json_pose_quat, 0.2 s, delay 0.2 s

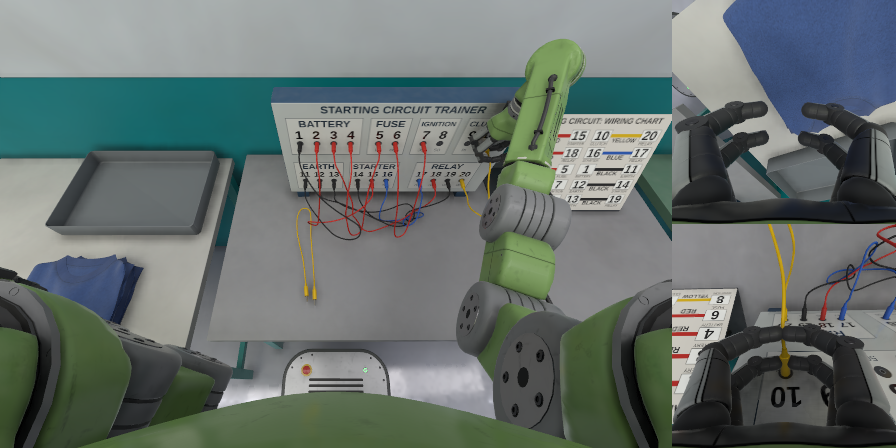R 615 -399 1054, 9 0 -100, -1 100 0, 0, tips 19 -7 131, 18 5 130, -18 11 130, -18 -10 130. L 245 643 978, 7 -3 -100, 44 90 0, 33, tips 18 25 131, 18 -24 131, -18 -24 131, -18 24 131. Base. Head 0 60. Camera 94 1 1596, 50 0 -87, 0 -100 0
{"right": {"position": [0.615, -0.399, 1.054], "rotation": [0.043, -0.005, 0.999, -0.001], "gripper": 0.000, "thumb": [0.019, -0.007, 0.131], "index": [0.018, 0.005, 0.130], "middle": [-0.018, 0.011, 0.130], "ring": [-0.018, -0.010, 0.130]}, "left": {"position": [0.245, 0.643, 0.978], "rotation": [0.037, 0.228, 0.973, -0.008], "gripper": 0.033, "thumb": [0.018, 0.025, 0.131], "index": [0.018, -0.024, 0.131], "middle": [-0.018, -0.024, 0.131], "ring": [-0.018, 0.024, 0.131]}, "base": [0.000, 0.000, 0.000], "head": [0.001, 1.047]}

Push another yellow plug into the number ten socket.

{"right": {"position": [0.616, -0.398, 1.055], "rotation": [0.046, -0.004, 0.999, 0.000], "gripper": 0.006, "thumb": [0.019, -0.014, 0.130], "index": [0.018, 0.013, 0.130], "middle": [-0.018, 0.014, 0.130], "ring": [-0.018, -0.014, 0.130]}, "left": {"position": [0.248, 0.643, 0.977], "rotation": [0.036, 0.228, 0.973, -0.009], "middle": [-0.018, -0.025, 0.131]}}
